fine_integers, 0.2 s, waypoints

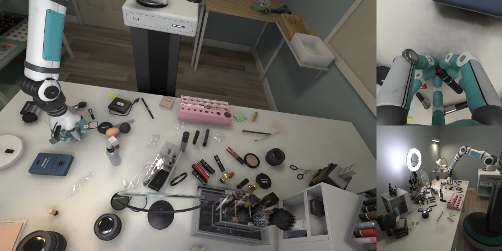R 607 -224 19, -1 0 -100, -66 -75 1, 20, tips 0 -17 143, 13 -4 142, 14 12 143, -14 14 144, -13 -5 142. Base. Camera 974 160 661, -60 9 -80, -4 99 14
60725,-22433,1878,29337,-11150,-102,2043,0,-1678,14284,1311,-438,14194,1362,1207,14336,-1427,1353,14362,-1334,-469,14173,0,0,0

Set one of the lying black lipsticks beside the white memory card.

60750,-22371,1376,29339,-11118,-62,578,0,-1662,14293,1181,-352,14099,796,1129,14132,-865,1185,14153,-1243,-431,14124,-1,0,0
